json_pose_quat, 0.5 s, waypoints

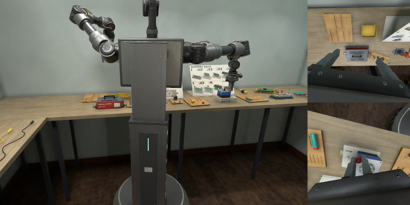R 496 -620 913, -1 -1 -100, -63 77 0, 18. L 456 378 1139, 0 0 -100, 0 -100 0, 110. Base. Camera -1122 -106 1356, 94 8 -34, 8 -100 0
{"right": {"position": [0.496, -0.620, 0.913], "rotation": [0.007, 0.336, -0.942, 0.001], "gripper": 0.018}, "left": {"position": [0.456, 0.378, 1.139], "rotation": [0.000, -1.000, 0.001, 0.000], "gripper": 0.110}, "base": [0.000, 0.000, 0.000]}

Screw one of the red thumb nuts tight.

{"right": {"position": [0.497, -0.619, 0.914], "rotation": [0.004, -0.222, -0.975, 0.004], "gripper": 0.000}, "left": {"position": [0.456, 0.378, 1.138]}}
